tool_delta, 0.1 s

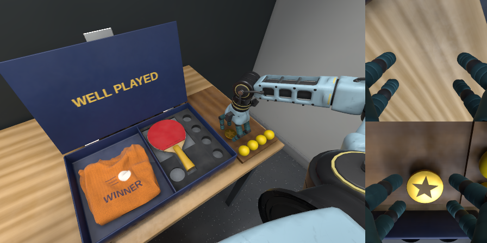R 195 555 437, 0 100 0, 53 0 -85, 52, tips 19 -34 131, 19 34 131, -19 34 131, -19 -34 131. L -424 412 64, 0 100 0, 3 0 -100, 69, tips 19 43 131, 19 -42 131, -19 -43 131, -19 43 131. Base. Head -32 49. Camera 1403, 0 75 66, 100 0 0

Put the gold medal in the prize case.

R501500511500500500500t500500500i500500500m500500500r500500500 L500500500500500500501t500500500i500500500m500500500r500500500 B500500500 E501500
